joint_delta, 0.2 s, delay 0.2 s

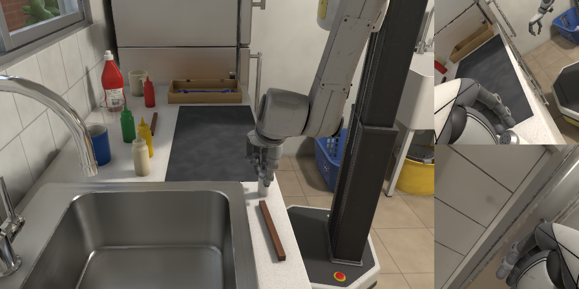R joints -19 41 -64 69 -95 -46 150, 178 -299 663, 26 0 -97, 97 1 26, 15, tips 16 35 135, 25 66 135, 7 66 135, -11 66 131. L joints 45 103 -124 100 10 38 18, 259 566 968, 0 0 -100, -33 94 0, 36, tips 14 -25 134, 26 -77 136, 7 -77 136, -11 -43 71. Torso joints 924. Base. Camera 252 1232 1400, 16 -87 -47, -98 -18 0

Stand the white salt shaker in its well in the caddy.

R500500500500500500500501t500500500m500500500r500499500 L500500500500500500500472t502492500i500510500m500510500r500500499 B500500500
